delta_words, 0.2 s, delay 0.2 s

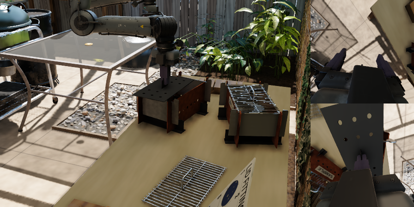R 39 461 1264, 0 100 -1, -87 0 49, 3. L -30 385 1883, 0 100 0, 34 0 -94, 94. Base. Camera 661, 0 40 91, 100 0 0

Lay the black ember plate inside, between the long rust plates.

R right 32 down 3 away 66 cw 4 close 2 L right 1 tipaway 0 B500500500
